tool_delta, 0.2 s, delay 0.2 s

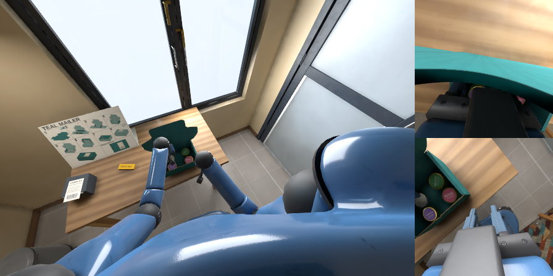R -5 724 326, 4 94 34, 99 0 -11, 32. L -252 800 423, -10 96 24, 92 0 40, 62. Base. Camera 862, 0 82 57, 100 0 0

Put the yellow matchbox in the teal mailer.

R500500500 L505465448501500497500 B500500500
